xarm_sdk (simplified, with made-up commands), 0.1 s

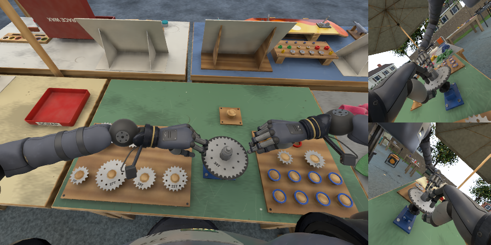R 331 -249 148, 0 57 -82, -3 82 57, 29, tips 15 23 125, 23 74 127, 6 59 120, -10 40 66, -22 39 60. L 334 -62 149, -2 -56 -83, 6 83 -56, 22, tips 15 -28 124, 24 -65 126, 6 -65 125, -10 -41 66, -21 -40 59. Base. Head -5 55. Camera 122 -6 621, 57 -5 -82, -8 -100 0
right.set_servo_cartesian([330.9, -248.9, 148.5, 145.6, 1.0, -178.9])
right.set_gripper_position(253)
right.move_thumb(15.0, 22.5, 125.3)
right.move_index(23.1, 73.7, 127.3)
right.move_middle(6.0, 58.5, 119.8)
right.move_ring(-9.7, 40.3, 66.1)
right.move_little(-21.5, 39.2, 59.7)
left.set_servo_cartesian([333.8, -62.4, 149.3, -145.9, 1.0, 176.5])
left.set_gripper_position(193)
left.move_thumb(15.4, -28.2, 124.2)
left.move_index(23.6, -64.9, 125.7)
left.move_middle(6.0, -65.0, 125.3)
left.move_ring(-9.8, -40.6, 66.0)
left.move_little(-21.1, -39.9, 58.8)
base.move(0.0, 0.0, 0.0)
head.move(-4.5, 55.0)

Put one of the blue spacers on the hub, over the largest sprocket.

right.set_servo_cartesian([330.9, -248.8, 148.5, 145.6, 1.0, -178.9])
right.set_gripper_position(548)
right.move_thumb(15.0, -8.5, 124.3)
right.move_index(17.1, 103.7, 124.3)
right.move_middle(6.0, 42.5, 77.8)
right.move_ring(-9.8, 40.6, 65.5)
right.move_little(-21.3, 38.9, 59.4)
left.set_servo_cartesian([334.0, -62.5, 149.2, -145.9, 1.0, 176.5])
left.set_gripper_position(189)
left.move_thumb(15.3, -28.0, 124.1)
left.move_index(23.5, -64.9, 125.8)
left.move_middle(6.0, -64.9, 125.4)
left.move_ring(-9.8, -40.6, 65.5)
left.move_little(-21.2, -38.9, 59.7)
base.move(0.2, 0.0, 0.0)
